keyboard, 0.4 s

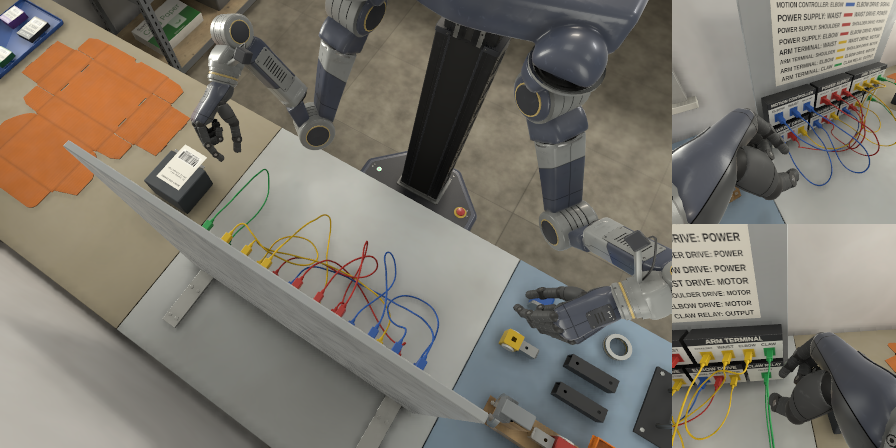R -251 790 497, 29 77 -57, -81 -12 -57, 12, tips 15 28 124, 15 66 126, 6 43 74, -10 40 66, -21 39 60. L 321 785 169, -50 79 35, 73 16 67, 11, tips 15 -28 124, 15 -65 125, 7 -43 74, -10 -40 66, -21 -39 59. Base. Camera 1056, -2 92 38, 100 3 0

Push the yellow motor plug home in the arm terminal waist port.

R> a18 r3 w37 k1 q19 j2 x1
